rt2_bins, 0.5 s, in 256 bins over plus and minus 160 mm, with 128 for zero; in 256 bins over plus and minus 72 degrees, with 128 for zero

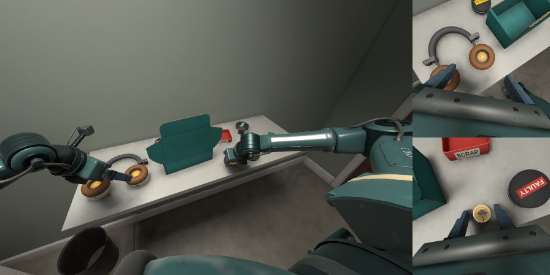R 474 -319 23, 49 -10 -86, -21 -98 0, 56. L 499 125 128, 36 -36 -86, -71 -70 -1, 110. Base. Head -23 38. Camera 109 -34 498, 73 -31 -61, -39 -92 0

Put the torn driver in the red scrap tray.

0 128 128 128 128 128 128 176 128 128 129 128 128 128 1 128 128 128 128 128
